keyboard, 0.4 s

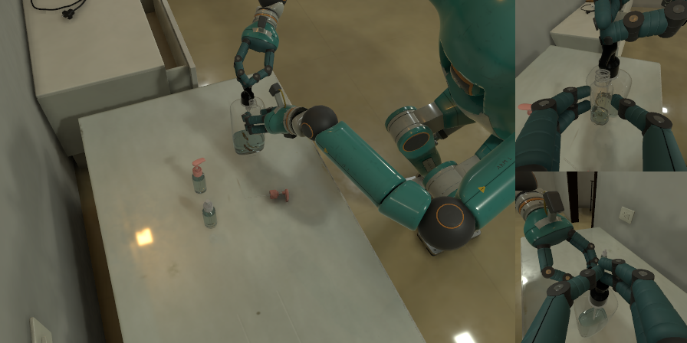R -22 787 826, -25 35 -90, -96 -18 20, 0, tips 0 -4 145, 12 4 146, -12 5 146. L 0 853 775, -52 59 62, 80 9 59, 25, tips 0 21 145, 12 -21 146, -12 -21 146. Camera 1455, 0 81 58, 100 0 0

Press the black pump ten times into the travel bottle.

R> r25 L> x15
